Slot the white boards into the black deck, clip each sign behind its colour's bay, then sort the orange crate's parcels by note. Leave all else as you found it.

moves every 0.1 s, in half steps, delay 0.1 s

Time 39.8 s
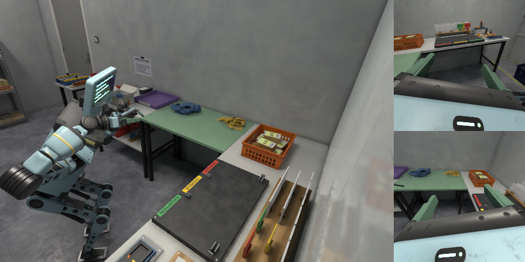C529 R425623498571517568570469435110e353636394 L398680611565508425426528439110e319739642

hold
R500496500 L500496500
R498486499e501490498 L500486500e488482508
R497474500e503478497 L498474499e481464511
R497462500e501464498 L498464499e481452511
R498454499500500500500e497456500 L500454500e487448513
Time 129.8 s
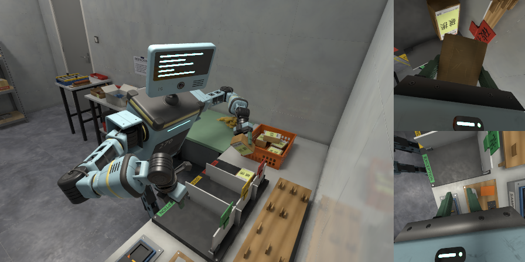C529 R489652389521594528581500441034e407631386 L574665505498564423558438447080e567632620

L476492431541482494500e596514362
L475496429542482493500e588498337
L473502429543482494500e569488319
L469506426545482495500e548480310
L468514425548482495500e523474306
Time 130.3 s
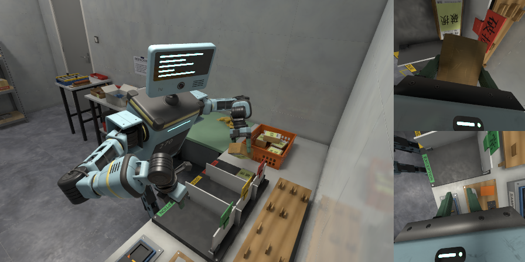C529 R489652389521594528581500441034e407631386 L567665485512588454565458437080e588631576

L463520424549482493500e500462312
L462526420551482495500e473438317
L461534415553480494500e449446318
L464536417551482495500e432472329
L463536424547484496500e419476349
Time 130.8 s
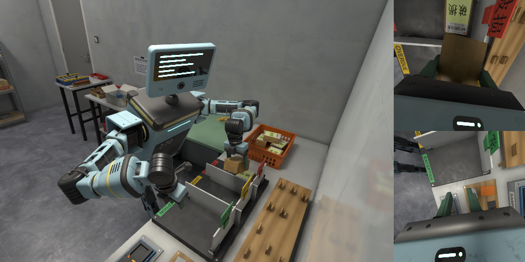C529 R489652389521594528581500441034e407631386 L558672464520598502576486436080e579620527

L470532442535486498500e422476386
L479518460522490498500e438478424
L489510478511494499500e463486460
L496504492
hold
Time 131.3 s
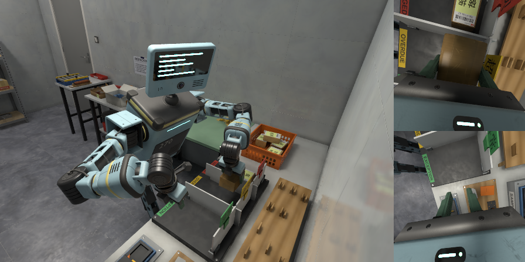C529 R489652389521594528581500441034e407631386 L552678452520594529582500442080e565616509

hold
L500502500
L498514499e497498497
L498532499e494496495
L498558499e495514491
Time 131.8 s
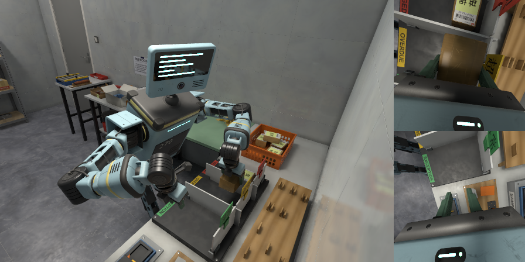C529 R489652389521594528581500441034e407631386 L552680452520594528582500442080e565615508

L497580497
L497592497
L497592497499502502500
L497576497
L498556499
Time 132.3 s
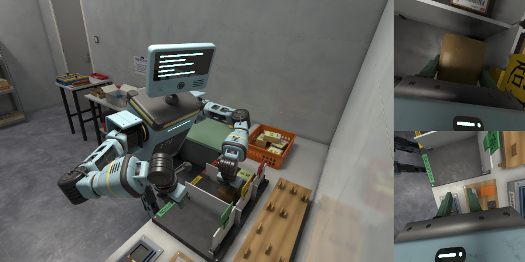C529 R489652389521594528581500441034e407631386 L552702451520594528581501442080e564627505

L498540499
L500528500
L500514500
hold
hold
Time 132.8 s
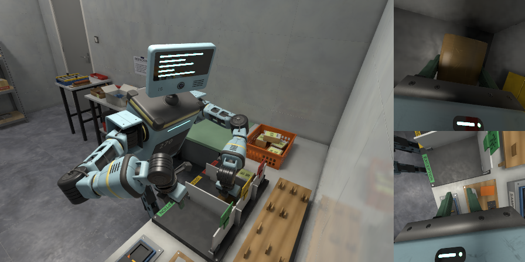C529 R489652389521594528581500441034e407631386 L551710451520594528581500441080e563631504

L500500500500500500511
hold
hold
hold
L500492500
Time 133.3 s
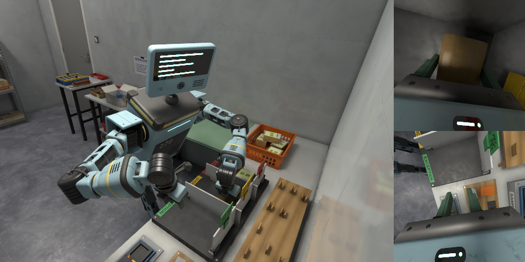C529 R489652389521594528581500441034e407631386 L551710451520594528581500441091e563631504

L500478500
L500450500
L500420500
L504406508500500500510
L509408520502504501500
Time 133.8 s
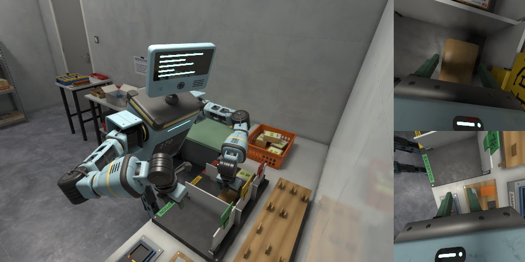C529 R489652389521594528581500441034e407631386 L552695452520594527581500441096e565622507

L522428543502510501500
L533454568500516500500
L545476590500522500500
L554494605500526500500e556472602
L558502613502526501500
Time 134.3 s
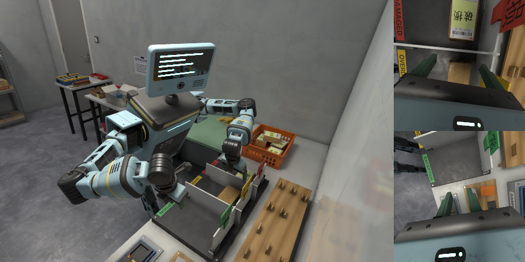C529 R489652389521594528581500441034e407631386 L561683471524594523570500429101e577612527

L555504614503526500500
L556504612503528500500
L559504612500528500500
L560502610500526500500
L560504610503526500500e505506640
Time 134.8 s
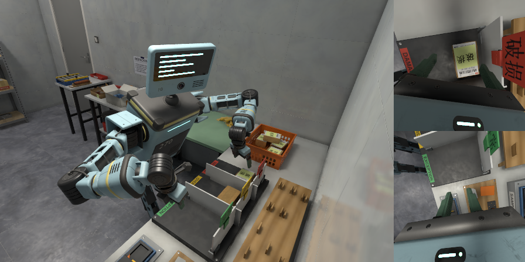C529 R489652389521594528581500441034e407631386 L577684502529594517550500413101e586612562

L565504607503528500500e493514646
L568502604500528500500e479526647
L570504605500526500500e466536644
L571504603501526498500e453540634
L574504603501528498500e441548630
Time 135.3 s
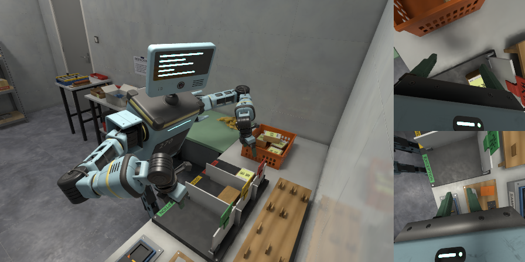C529 R489652389521594528581500441034e407630386 L595685530533594509526500403101e579619601

L575504602501528498500
L576502600501528498500
L578504601501528498500
L579502597500528500500
L583502595500528500500e448536545
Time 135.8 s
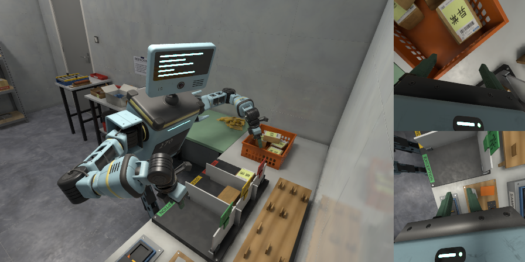C529 R489652389521594528581500441034e407631386 L615686558535594501500500400101e561633626

L585502592501530498500e463528530
L586504590501530498500e476520517
L588502589501528498500e488510508
L588504589501528498500e501502498
L588504589501528498500
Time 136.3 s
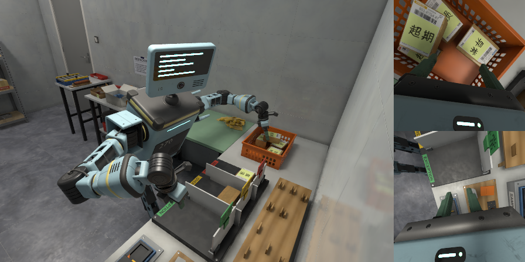C529 R489652389521594528581500441034e407631386 L638687583533594492474501403101e556637630

L589500587501528498500
L576508574501524498500
L552518550501518498500
L530520527501510498500
L512510510
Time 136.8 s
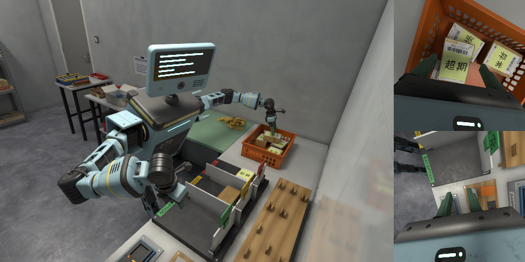C529 R489652389521594528581500441034e407631386 L655691600532594486457501410101e562632625

hold
L500500497
hold
hold
hold
hold
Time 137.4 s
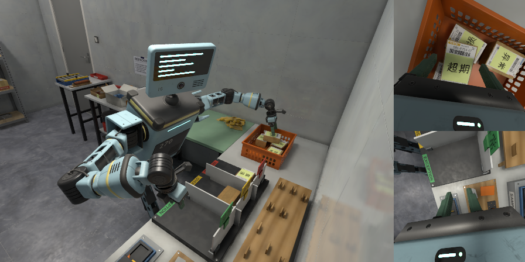C529 R489652389521594528581500441034e407631386 L655691600532594486457501410101e563632625

hold
L500520497500502503500
L500542497500502503495
L500552500502500501500
L500552500500498500495
L500544500
L500532500500500500495
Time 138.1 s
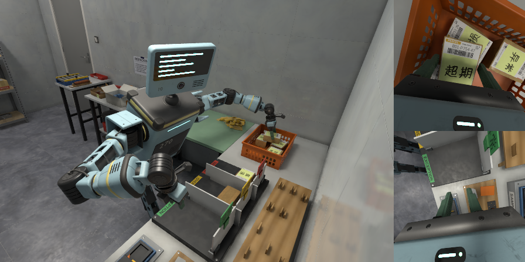C529 R489652389521594528581500441034e407631386 L655702600531594486457501410091e565632622

L500518500
L500506500500500500495
hold
L498500499500500500495
hold
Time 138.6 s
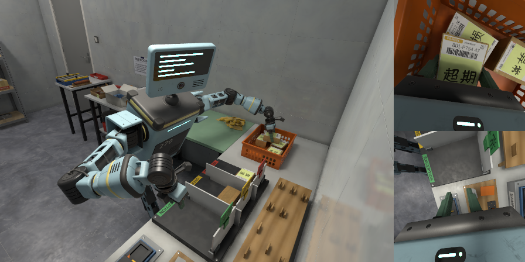C529 R489652389521594528581500441034e407631386 L655705600531594486457501410082e566632622

L500498500500500500495
L500486500500500500504
L501466498
L500438500
L497416497500502500500
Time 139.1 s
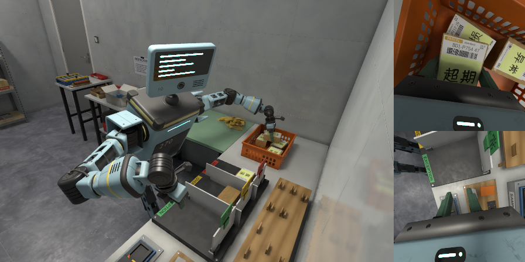C529 R489652389521594528581500441034e407631386 L655701600531594486457501410081e564632623

L487412487500506500500
L473424473500510500500
L453448450500518500500
L436472430500526500500
L421488416502530501500
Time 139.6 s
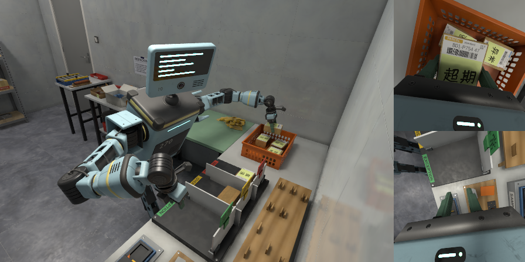C529 R489652389521594528581500441034e407631386 L648682592530594483447501415081e559634628

L413496407499534502500
L411500403499536502500
L409502403499536502500e491508505
L409502403499534502500e500504500
L409502403499536502500e507498495
